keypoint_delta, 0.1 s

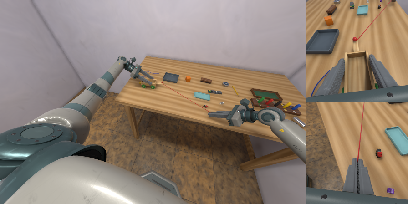R 367 554 381, -50 69 52, 72 0 70, 1. L -16 533 698, 83 54 -14, -16 -1 -99, 59. Camera 589, 0 75 66, 100 0 0

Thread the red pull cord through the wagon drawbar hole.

R498500502503500503497500497 L499500501502501509498501491
